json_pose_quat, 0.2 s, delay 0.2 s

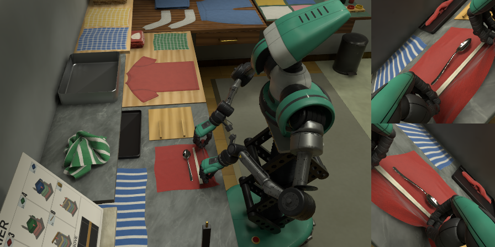R 369 -68 40, 1 -1 -100, 98 21 1, 0, tips 16 43 122, 20 56 124, 4 55 124, -13 53 122, -27 55 109. L 364 123 40, 0 -1 -100, -98 21 -1, 0, tips 15 -42 124, 21 -53 126, 4 -53 125, -12 -52 122, -28 -54 109. Base. Camera 538 1084 1210, -6 -75 -66, -100 8 0
{"right": {"position": [0.369, -0.068, 0.040], "rotation": [0.008, 0.630, 0.776, -0.001], "gripper": 0.000, "thumb": [0.016, 0.043, 0.122], "index": [0.020, 0.056, 0.124], "middle": [0.004, 0.055, 0.124], "ring": [-0.013, 0.053, 0.122], "little": [-0.027, 0.055, 0.109]}, "left": {"position": [0.364, 0.123, 0.040], "rotation": [0.001, 0.629, -0.777, 0.005], "gripper": 0.000, "thumb": [0.015, -0.042, 0.124], "index": [0.021, -0.053, 0.126], "middle": [0.004, -0.053, 0.125], "ring": [-0.012, -0.052, 0.122], "little": [-0.028, -0.054, 0.109]}, "base": [0.000, 0.000, 0.000]}

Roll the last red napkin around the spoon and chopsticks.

{"right": {"position": [0.369, -0.069, 0.039], "thumb": [0.017, 0.049, 0.120], "index": [0.021, 0.051, 0.123], "middle": [0.005, 0.055, 0.123]}, "left": {"position": [0.358, 0.124, 0.036], "rotation": [0.000, 0.641, -0.767, 0.008], "gripper": 0.011, "thumb": [0.015, -0.033, 0.124], "index": [0.021, -0.061, 0.125], "middle": [0.004, -0.061, 0.125], "ring": [-0.012, -0.061, 0.122], "little": [-0.028, -0.062, 0.109]}}
